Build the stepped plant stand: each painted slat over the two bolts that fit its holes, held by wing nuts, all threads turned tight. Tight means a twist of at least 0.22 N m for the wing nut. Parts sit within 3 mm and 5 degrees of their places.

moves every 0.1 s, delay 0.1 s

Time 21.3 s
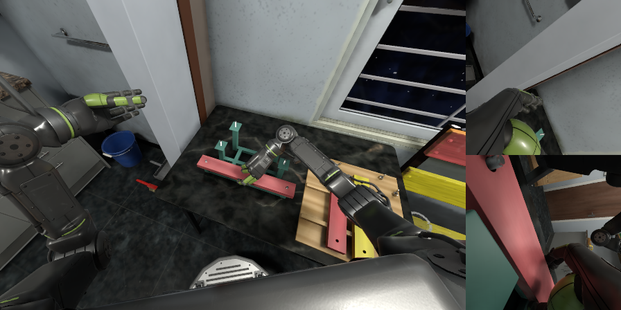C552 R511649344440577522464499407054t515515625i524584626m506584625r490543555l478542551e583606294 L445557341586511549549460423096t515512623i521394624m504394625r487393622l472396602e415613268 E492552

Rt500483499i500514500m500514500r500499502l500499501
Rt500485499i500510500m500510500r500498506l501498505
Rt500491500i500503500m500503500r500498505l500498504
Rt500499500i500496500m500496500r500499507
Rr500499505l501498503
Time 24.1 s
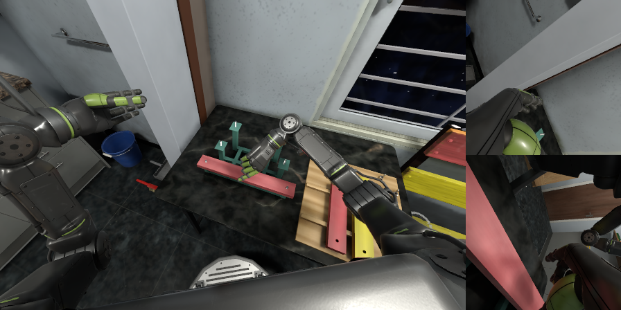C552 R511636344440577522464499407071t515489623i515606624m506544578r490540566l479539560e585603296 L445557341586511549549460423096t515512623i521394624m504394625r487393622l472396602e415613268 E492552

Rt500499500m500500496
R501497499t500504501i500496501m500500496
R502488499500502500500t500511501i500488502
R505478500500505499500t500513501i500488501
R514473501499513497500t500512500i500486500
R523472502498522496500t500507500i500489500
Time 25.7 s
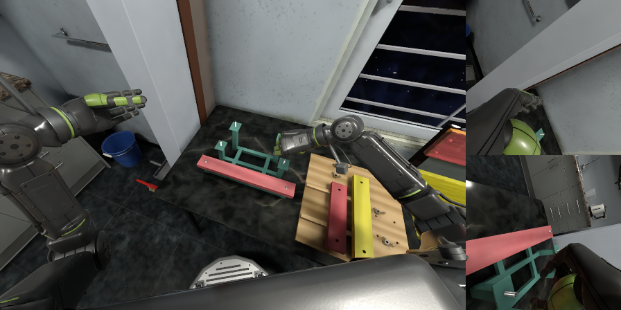C552 R549623351498590543400499497016t515524624i516565625m506543574r490540565l478539559e615593273 L445557342586511549549460423096t515512623i521394624m504394625r487393622l472396602e414613268 E492552

R532506506493531501500t501518495i502485495m500500497r500500497l501501498
R532506506494530502500t499500500i499504500m500500501r499500500l501500500
R533507507494531503500t499494502i498509502r500500501
R533508507494531503500m500500502r500500502l500500502
R533509507495531504500l500500501
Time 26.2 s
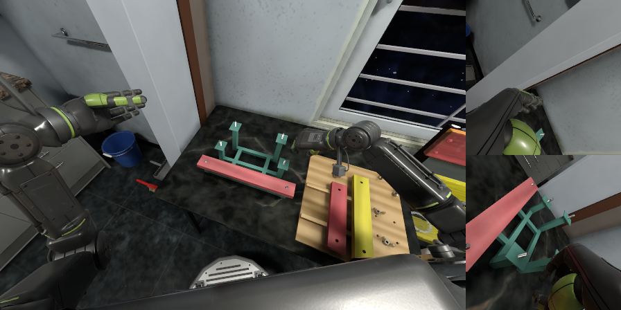C552 R567628355516595527415500553014t515527624i515567625m506544574r490540565l479539559e618591267 L445557342586511549549460423096t515512623i521394624m504394625r487393622l472396602e414613269 E492552

R533509506496531505500
R533510506496531505500
R533510506496530505500
R534511506497530505500
R534512506498531506500
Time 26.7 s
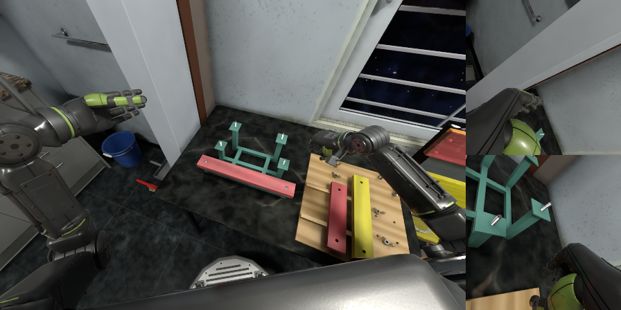C552 R586634358517598508457500590017t515524625i515569625m506544574r490540566l479539560e616595263 L445557342586511549549460423096t515512623i521394624m504394625r487393622l472396602e414613269 E492552

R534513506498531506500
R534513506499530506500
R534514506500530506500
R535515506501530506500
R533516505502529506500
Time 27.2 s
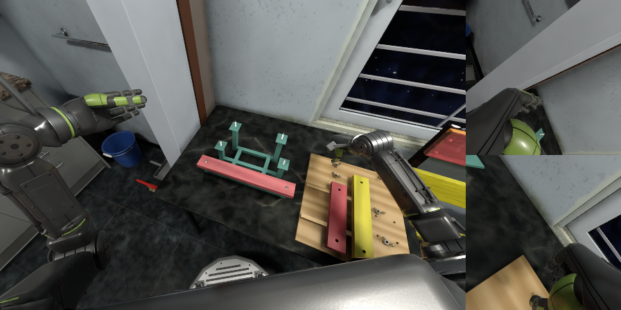C552 R604642361507600499513500599017t515524625i515569625m506544574r490540566l479539560e610602263 L445557342586511549549460423096t515512623i521394624m504394625r487393622l472396602e414613269 E492552

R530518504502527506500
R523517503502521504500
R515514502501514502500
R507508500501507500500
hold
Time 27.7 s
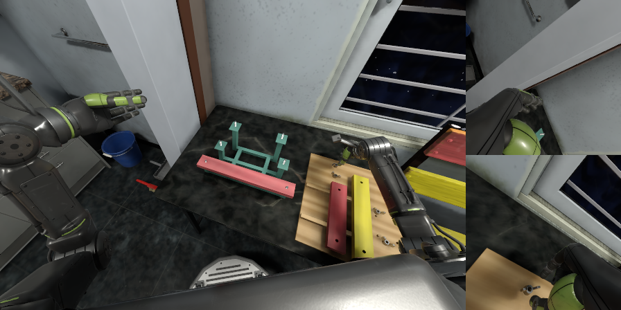C552 R617651363498600500550501587017t515524625i515569625m506544574r490540566l479539560e605607265 L445557342586511549549460423096t515512623i521394624m504394625r487393622l472396602e414613268 E492552

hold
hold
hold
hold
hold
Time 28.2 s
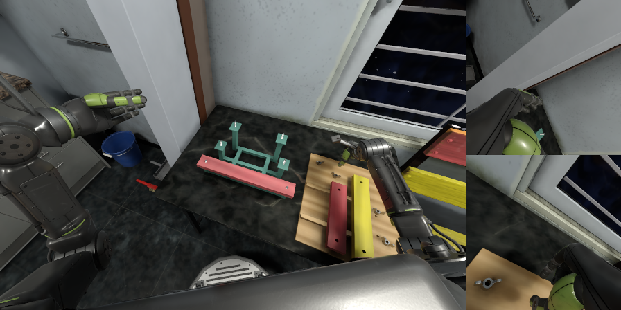C552 R617652363499600501550500587017t515524625i515569625m506544574r490540566l479539560e605607265 L445557342586511549549460423096t515512623i521394624m504394625r487393622l472396602e414613268 E492552

R488493502
R475489504500501500500
R462488507
R456492508499501500500
R465502506
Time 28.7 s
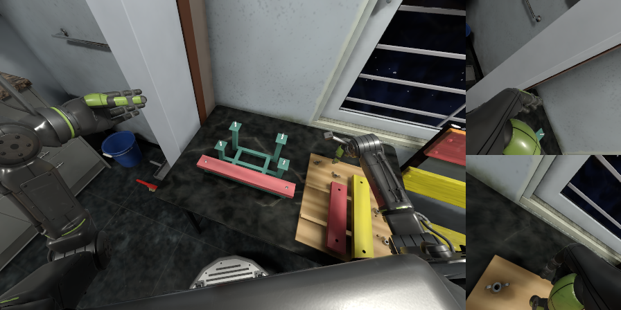C552 R605648366499600501551500586017t515524625i515569625m506544574r490540566l479539560e599610270 L445557342586511549549460423096t515512623i521394624m504394625r487393622l472396602e414613269 E492552

R479511503500501501500
R492510500
hold
hold
hold
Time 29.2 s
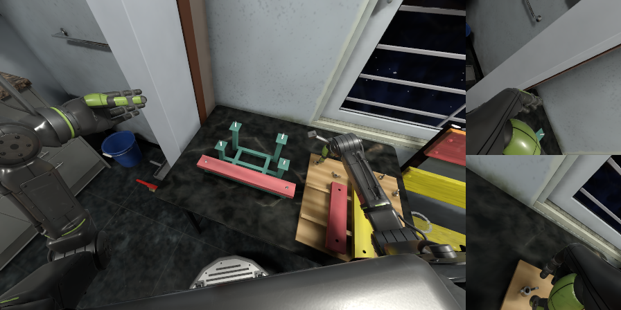C552 R598651367498600500552501585017t515524625i515569625m506544574r490540566l479539560e596612271 L445557341586511549549460423096t515512623i521394624m504394625r487393622l472396602e414613268 E492552

R496506499500500499500
R493514499500501499500
R494517499
R497515499
R499509499
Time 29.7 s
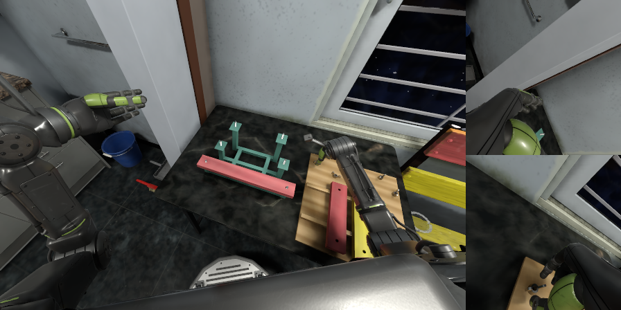C552 R596657367499600500553501585017t515524625i515569625m506544574r490540566l479539560e594614270 L445557342586511549549460423096t515512623i521394624m504394625r487393622l472396602e415613268 E492552

hold
R500499499
hold
Rt500507500i500496500
hold
Rt500507500i500496500
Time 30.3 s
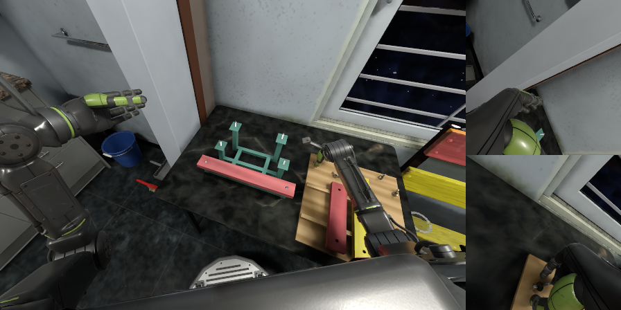C552 R596659367499600500553501585011t515529625i515566625m506544574r490540566l479539560e593614270 L445557342586511549549460423096t515512623i521394624m504394625r487393622l472396602e415613268 E492552

Rt500506500i500496500
Rt500505500i500496500
Rt500505500i501495500
Rt500505499i501495500
Rt500502499i500498499
